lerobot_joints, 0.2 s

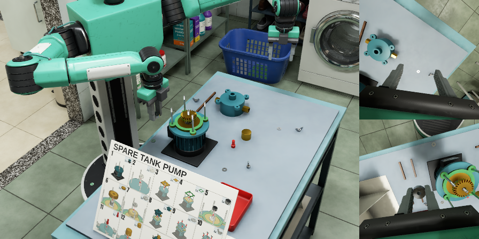R joints 109 35 -99 109 -75 87 -128, 527 -117 235, 0 0 -100, -35 94 0, 25. L joints 118 70 -106 102 101 -98 -13, 536 449 261, 0 0 -100, 70 71 0, 68. Torso joints 630. Base. Camera 1564 -676 1123, -67 42 -61, 56 83 -4
{"right_j1.pos": 109.1, "right_j2.pos": 35.1, "right_j3.pos": -99.0, "right_j4.pos": 108.8, "right_j5.pos": -74.6, "right_j6.pos": 87.1, "right_j7.pos": -128.2, "right_grip.pos": 23, "left_j1.pos": 117.9, "left_j2.pos": 70.3, "left_j3.pos": -106.3, "left_j4.pos": 101.9, "left_j5.pos": 100.9, "left_j6.pos": -97.9, "left_j7.pos": -13.5, "left_grip.pos": 62, "t1.pos": 630.2, "forward.pos": 0.0, "left.pos": 0.0, "turn_left.pos": 0.0}

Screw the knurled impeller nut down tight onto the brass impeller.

{"right_j1.pos": 108.8, "right_j2.pos": 27.7, "right_j3.pos": -95.9, "right_j4.pos": 104.5, "right_j5.pos": -73.0, "right_j6.pos": 88.5, "right_j7.pos": -143.5, "right_grip.pos": 15, "left_j1.pos": 117.9, "left_j2.pos": 70.3, "left_j3.pos": -106.3, "left_j4.pos": 101.9, "left_j5.pos": 101.0, "left_j6.pos": -97.9, "left_j7.pos": -13.5, "left_grip.pos": 62, "t1.pos": 629.8, "forward.pos": 0.0, "left.pos": 0.0, "turn_left.pos": 0.0}
